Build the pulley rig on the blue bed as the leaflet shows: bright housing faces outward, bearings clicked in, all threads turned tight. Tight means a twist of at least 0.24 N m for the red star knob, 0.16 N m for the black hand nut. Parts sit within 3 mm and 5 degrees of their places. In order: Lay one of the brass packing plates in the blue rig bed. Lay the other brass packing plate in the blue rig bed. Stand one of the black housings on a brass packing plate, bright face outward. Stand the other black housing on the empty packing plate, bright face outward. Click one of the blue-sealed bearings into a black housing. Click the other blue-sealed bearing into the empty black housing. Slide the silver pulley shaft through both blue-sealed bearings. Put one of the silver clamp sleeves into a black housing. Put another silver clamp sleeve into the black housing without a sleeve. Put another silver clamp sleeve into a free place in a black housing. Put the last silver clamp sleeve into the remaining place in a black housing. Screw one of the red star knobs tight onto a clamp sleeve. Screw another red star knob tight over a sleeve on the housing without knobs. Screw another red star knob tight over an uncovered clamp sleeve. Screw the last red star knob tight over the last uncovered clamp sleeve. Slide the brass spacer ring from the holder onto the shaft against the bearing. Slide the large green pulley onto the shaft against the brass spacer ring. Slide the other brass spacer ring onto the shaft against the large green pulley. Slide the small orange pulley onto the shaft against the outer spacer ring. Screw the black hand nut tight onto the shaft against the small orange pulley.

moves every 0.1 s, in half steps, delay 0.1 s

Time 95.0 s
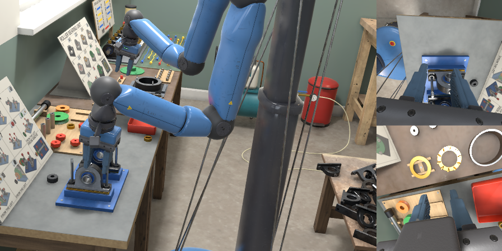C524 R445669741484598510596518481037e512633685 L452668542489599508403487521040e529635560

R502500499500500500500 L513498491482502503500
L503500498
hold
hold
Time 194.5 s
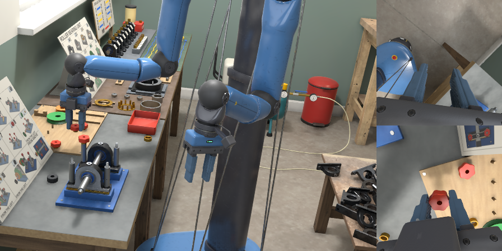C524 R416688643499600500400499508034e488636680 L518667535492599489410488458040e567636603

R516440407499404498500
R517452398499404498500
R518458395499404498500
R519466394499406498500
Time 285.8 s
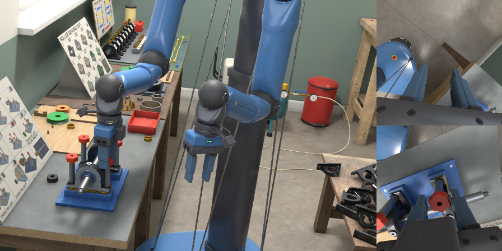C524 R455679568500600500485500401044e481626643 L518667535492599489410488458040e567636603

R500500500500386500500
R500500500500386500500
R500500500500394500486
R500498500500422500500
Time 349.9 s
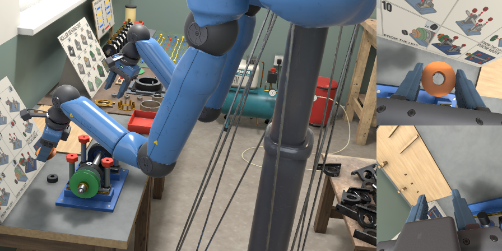C524 R446658656466593516583538459044e526650620 L405683583464589529498468595054e492647524

hold
hold
hold
hold
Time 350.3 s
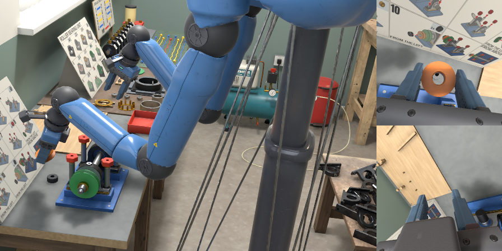C524 R446658655466593516583538459044e526650618 L405683582464589529498468595054e492647522

hold
hold
hold
hold
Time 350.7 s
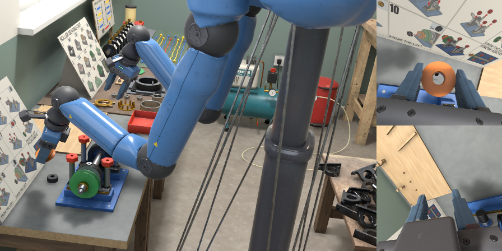C524 R446658655466593516583538459044e526650618 L405683582464589529498469595054e492647522

hold
L507494485504492492500
L517492465510482480500
L528506437518468467500
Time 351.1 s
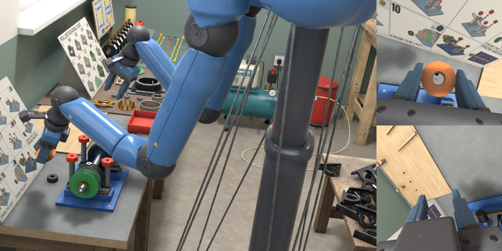C524 R446659655466593516583537459044e526650618 L405682581465589529495467594054e492647521

L540522412523454456500
L549530400525444450500
L556530400529440444500
L561526404533438444500
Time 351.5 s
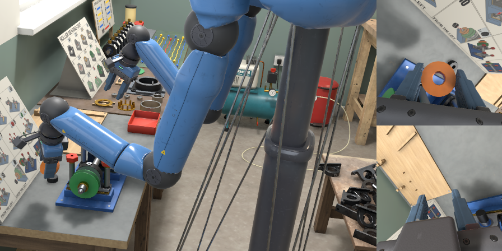C524 R446658655466593516583538459044e526650618 L413686563483592536454461580054e496650514

L562520408534438445500
L565514416536438444500
L567510426539442445500
L567510453538454450500
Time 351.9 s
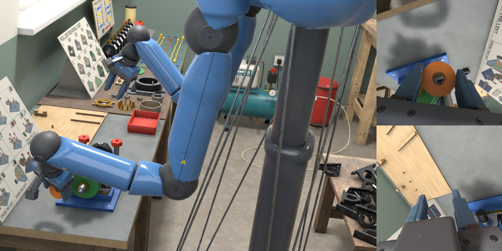C524 R446658655466593516583538459044e526650618 L427691543499583556411475537054e507651507

L564510483535468460500
L541506509523482474500
L516502523511494487500
L503500518
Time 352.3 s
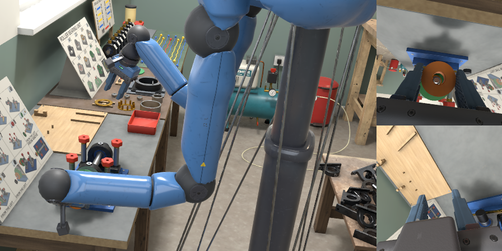C524 R446658655466593516583538459044e526650618 L440692537505566575400499508054e516652506

hold
hold
hold
hold
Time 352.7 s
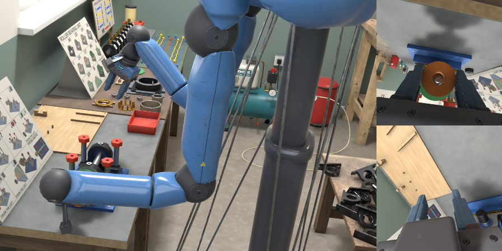C524 R446658655466593516583538459044e526650618 L440693540506565576400500508054e516652507

hold
L500498503
L498500507503500500500
L499500508
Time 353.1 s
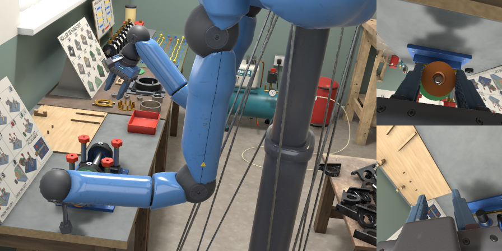C524 R446658655466593516583538459044e526650618 L440692540506565576400500508054e516652506

L500500510
L503498510
L503498510
L501500512
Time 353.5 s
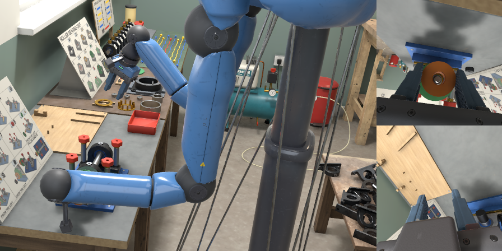C524 R446658655466593516583538459044e526650618 L440692542506564577400500508054e516652506

L501500512
L500498510
L501498509
L503500510
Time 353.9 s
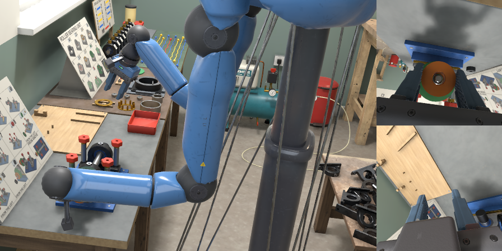C524 R446658655466593516583538459044e526650618 L440692544506564577400500508054e516652506

L503500510
L500498507
hold
hold
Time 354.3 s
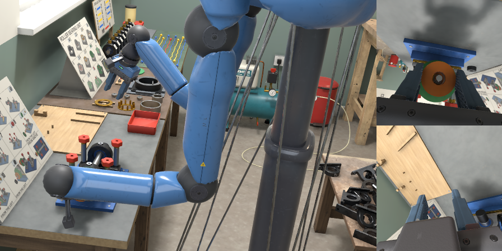C524 R446658655466593516583538459044e526650618 L440693546506564577400500508054e517652506

hold
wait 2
L502498506
L502498513
L503498515
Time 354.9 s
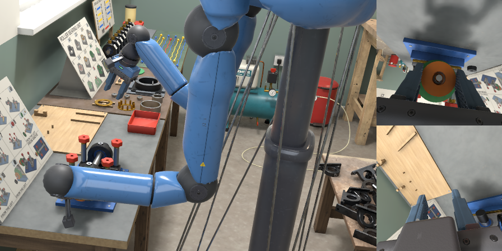C524 R446658655466593516583538459044e526650618 L440693547506564577400500508054e517652506

L502498513500500500510
hold
hold
hold
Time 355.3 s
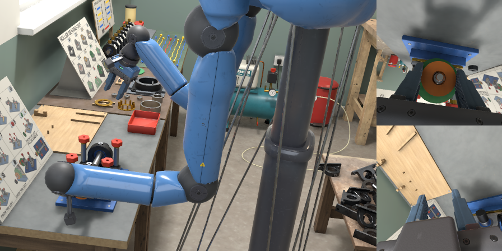C524 R446658655466593516583538459044e526650618 L441692549506564576400500508061e517652506

hold
hold
hold
hold
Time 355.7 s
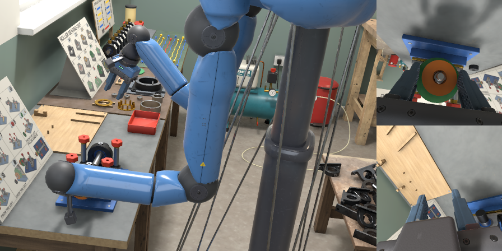C524 R446658655466593516583538459044e526650618 L441692550506564577400500508064e517652506

hold
L499490488
L496474478496498498500
L481446481483488487500
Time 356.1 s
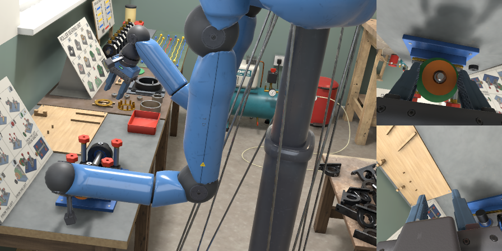C524 R446658655466593516583538459044e526650618 L440692548506564577400500508064e517652506

L463422497471476477500
L448424538464470474500
L442440580461466474483
L439460604461462477500
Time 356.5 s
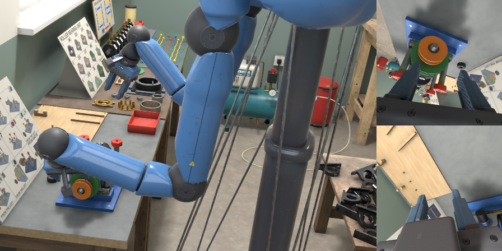C524 R446658655466593516583538459044e526650618 L433677549505577564401513491064e508651507

L438476609461460481500
L440496611463460483500
L442518607464458484500
L449548594465458489500
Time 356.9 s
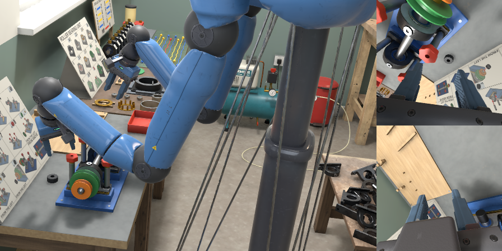C524 R446658655466593516583538459044e526650618 L420672573503592539412521457049e486646519

L458576575465458493500
L470598547468460496500
L481604521469462498500
L494584505477472499500
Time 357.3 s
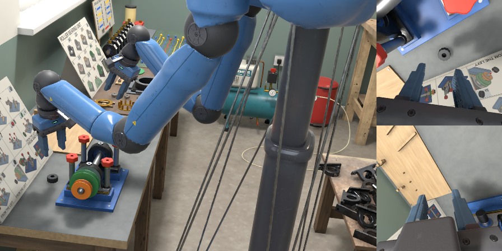C524 R446658655466593516583538459044e526650618 L410687590501599513431510428047e474637536

L498556497486482501500
L501530494
L499508496498498501500
L500502497
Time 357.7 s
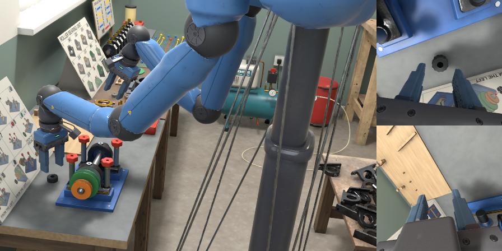C524 R446658655466593516583538459044e526650618 L409700591500600500443500418047e471633541

hold
L502502499
L502510499
L500522497
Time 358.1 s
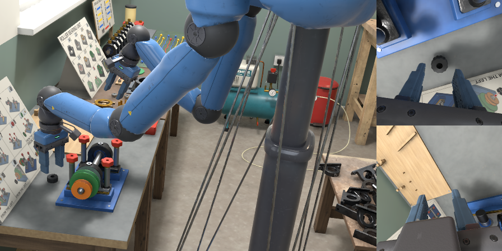C524 R446658655466593516583538459044e526650618 L409701591500600500443500418047e472633541

L500536497
L502546499
L500536500
L500520500
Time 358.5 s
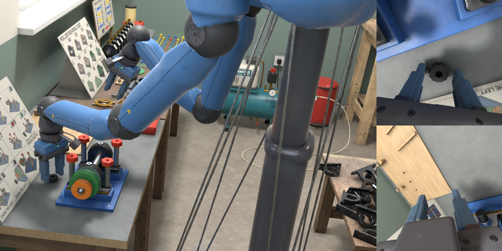C524 R446658655466593516583538459044e526650618 L410709590500600500443500418047e471632542

hold
L500500500
L500500500500498500460
L500500500500498500460
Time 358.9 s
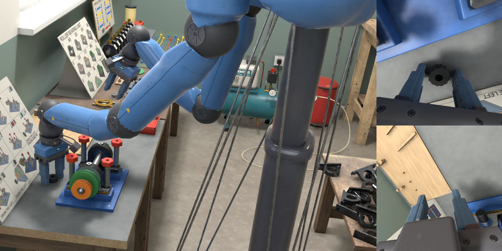C524 R446658655466593516583538459044e526650618 L409711591500600500443500418047e470631542

L500498500500500500460
hold
L502500499500500500464
hold
